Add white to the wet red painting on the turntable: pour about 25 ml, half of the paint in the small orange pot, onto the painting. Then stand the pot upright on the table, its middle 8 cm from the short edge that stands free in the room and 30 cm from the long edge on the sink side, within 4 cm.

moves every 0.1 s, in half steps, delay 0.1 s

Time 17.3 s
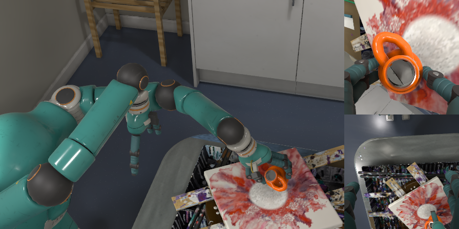C542 R460743485499600500531501595126t500425646i512574647m488574647e415709431 L547789496553585503415552511059t500537645i512462647m488460647e475756555

hold
hold
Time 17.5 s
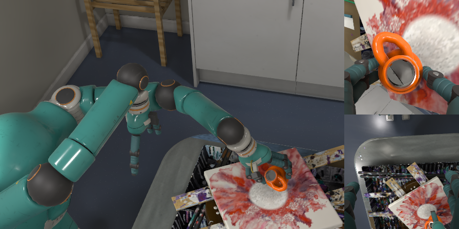C542 R460743485499600500531501595126t500425646i512574647m488574647e415709431 L547789496553585503415552511059t500537645i512462647m488460647e475756555

hold
hold
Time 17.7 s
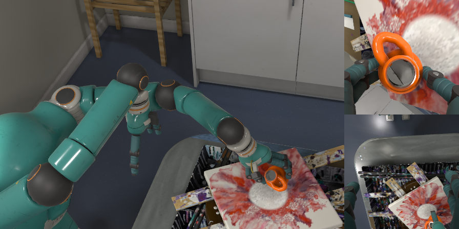C542 R460743485499600500531501595126t500425646i512574647m488574647e415709431 L547789496553585503415552511059t500537645i512462647m488460647e475756555

hold
hold
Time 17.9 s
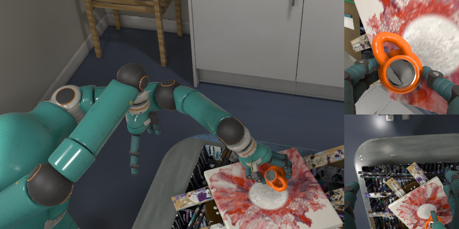C542 R460743485499600500531501595126t500425646i512574647m488574647e415709431 L547789496553585503415552511059t500537645i512462647m488460647e475756555

hold
L490496505495500507500
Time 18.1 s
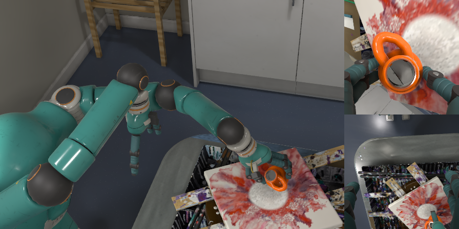C542 R460743485499600500531501595126t500425646i512574647m488574647e415709431 L547789496553585503415552511059t500537645i512462647m488460647e475756555

L479494512489500513500
L460490522483502519500
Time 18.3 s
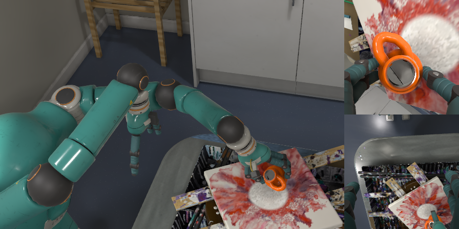C542 R460743485499600500531500595126t500425646i512574647m488574647e415709431 L545788497549587500413549509059t500537645i512462647m488460647e475756557

L441488530479502524500
L421488536478504526500
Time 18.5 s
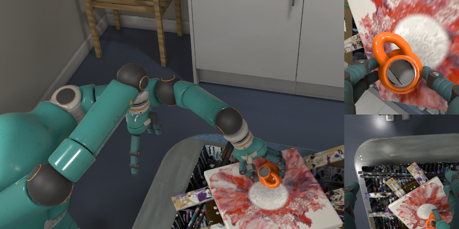C542 R460743485499600500531500595126t500425646i512574647m488574647e415709431 L539787500542591492409542506059t500537645i512462647m488460647e475757564

L407488539480506527500
L402490543480506527500
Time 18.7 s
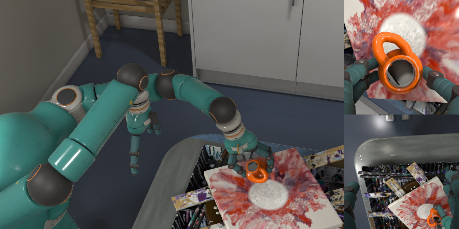C542 R460743485499600500531500595126t500425646i512574647m488574647e415709431 L529786504533593484406534505059t500537645i512462647m488460647e474758573

L399492545480508525500
L399498545483510524500
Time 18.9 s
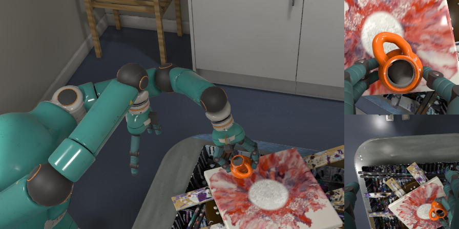C542 R460743485499600500531500595126t500425646i512574647m488574647e415709431 L518785508525594477404527505059t500537645i512462647m488460647e472759583

L399502545485510524500
L400508543487510523500
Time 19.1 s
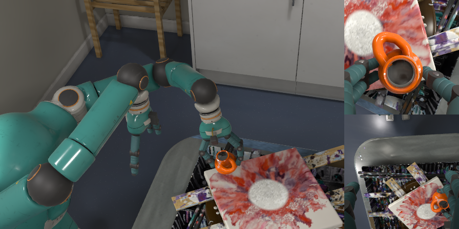C542 R460743485499600500531500595126t500425646i512574647m488574647e415709431 L507785513516594471402519508059t500537645i512462647m488460647e469760592

L400514541489512519500e460500581
L400524541490514517500e457502578
